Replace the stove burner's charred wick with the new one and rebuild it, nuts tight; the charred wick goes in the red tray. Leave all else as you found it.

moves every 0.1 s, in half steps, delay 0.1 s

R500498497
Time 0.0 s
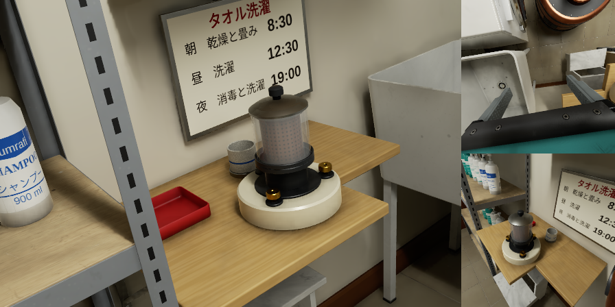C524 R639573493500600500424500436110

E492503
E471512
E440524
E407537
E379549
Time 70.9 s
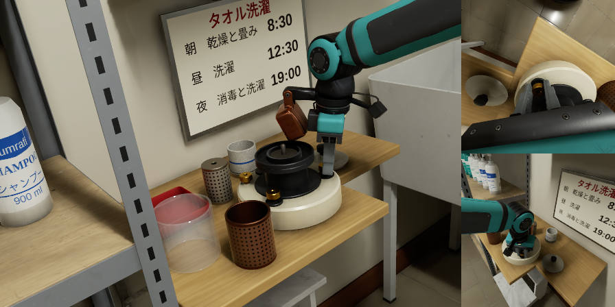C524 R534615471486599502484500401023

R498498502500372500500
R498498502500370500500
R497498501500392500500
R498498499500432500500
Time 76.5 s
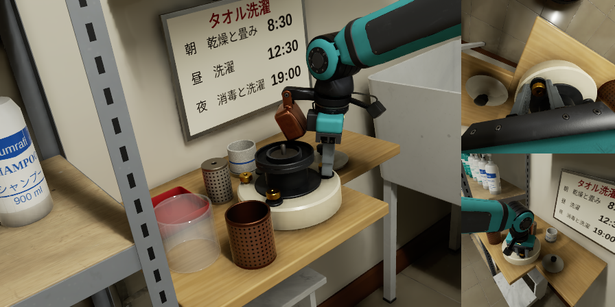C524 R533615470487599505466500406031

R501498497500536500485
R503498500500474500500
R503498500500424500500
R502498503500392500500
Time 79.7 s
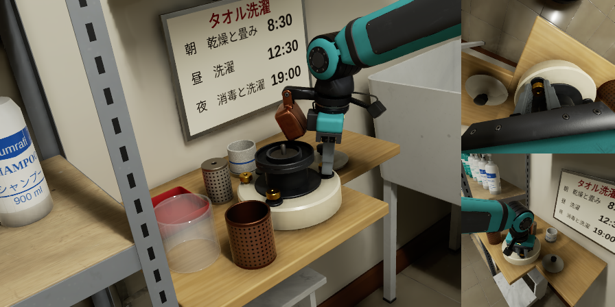C524 R533615471486599503484500401023

R500498502500372500500
R500498502500370500500
R499498502500392500500
R500498500500434500500
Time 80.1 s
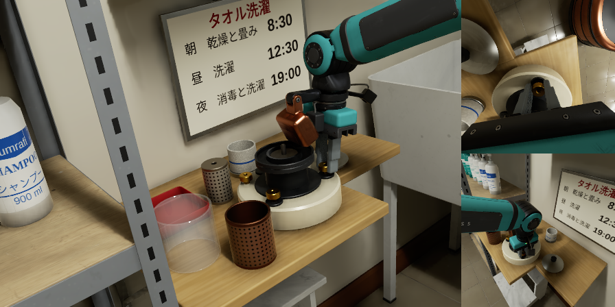C524 R533615471488599493548500412023

R500498500500494500510
R502498499500558500508
R503498497500602500500
R503498494500622500500
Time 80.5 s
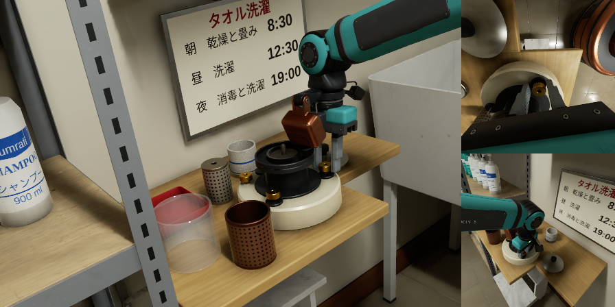C524 R533615472490599490569500427032

R502498494500626500500
R502498494502626501500
R501498494502624500500
R500496494502622500500
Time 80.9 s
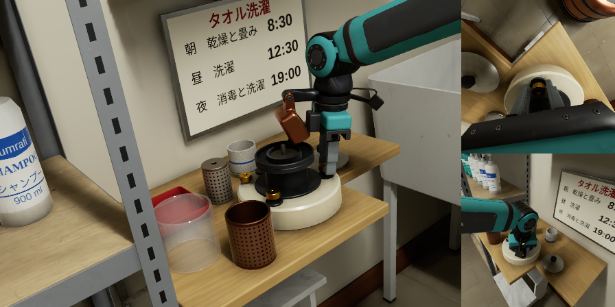C524 R533615471486599500502500400031

R499496494500614500500
R501498496501582502500
R501498497501536502485
R503498500500474500500
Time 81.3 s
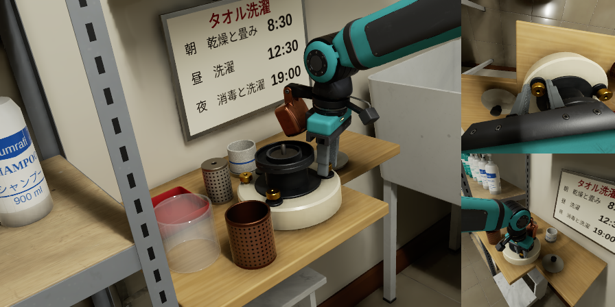C524 R533615470489599508440500420031

R501498502500424500500
R502498503500392500500
R502498503500380500492
R501498504500376500500
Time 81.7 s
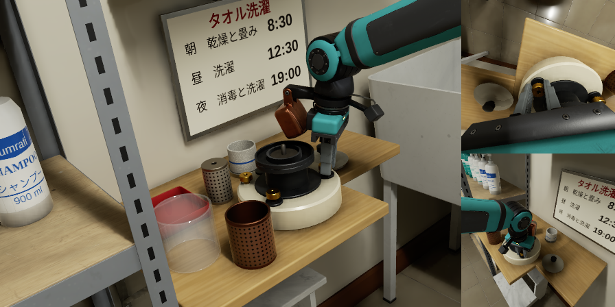C524 R533615470487599506458500409023

R501498504500374500500
R498498504500372500500
R498498502500368500500
R497498501500390500500
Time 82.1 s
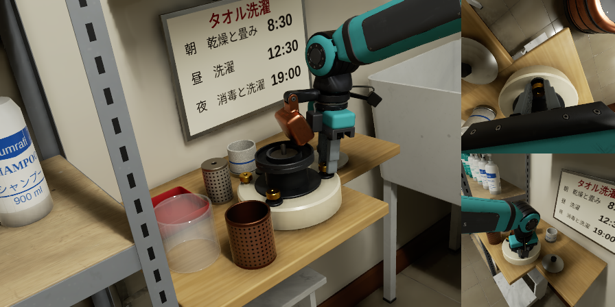C524 R533615471487599495539500408023

R499498502500430500500
R500498500500494500510
R500498497500556500508
R503498495500602500500
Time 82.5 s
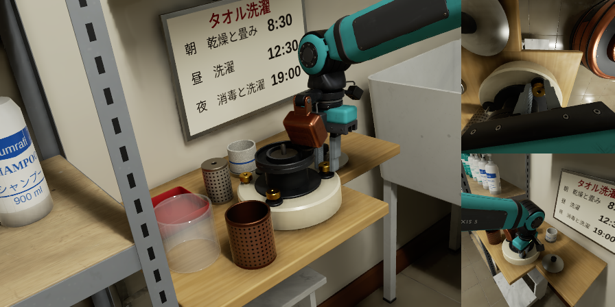C524 R533615472491599490576500435033

R504496493500622500500
R503496495502626501500
R502496496502624501500
R501498496500624500500
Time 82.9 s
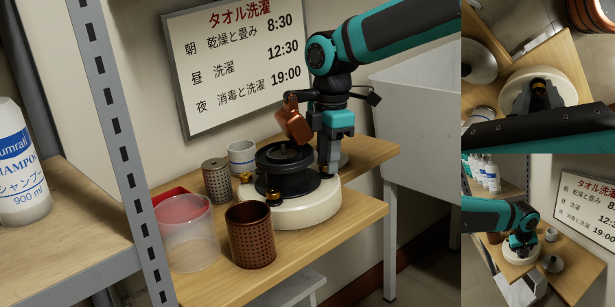C524 R533615471487599496530500404031

R500498494500622502500
R499498494500616502500
R500498494501582502500
R499498498500536500485
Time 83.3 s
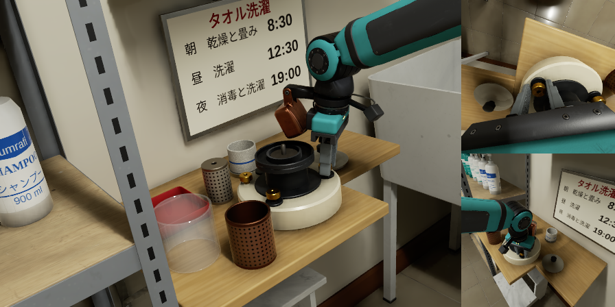C524 R533615470488599507450500413031

R501498502502474499500
R501498502502424499500
R502498503500392500500
R502498503500380500492
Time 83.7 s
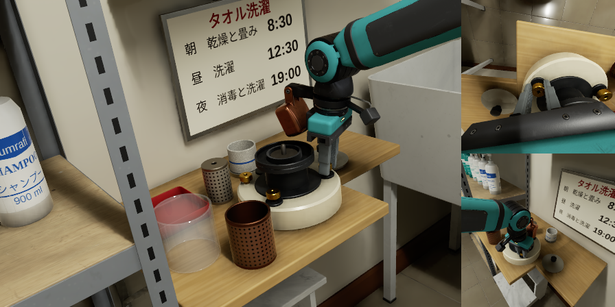C524 R533615470488599507451500413023

R501498504500374500500
R501498504500372500500
R498498504500370500500
R497498504500368500500
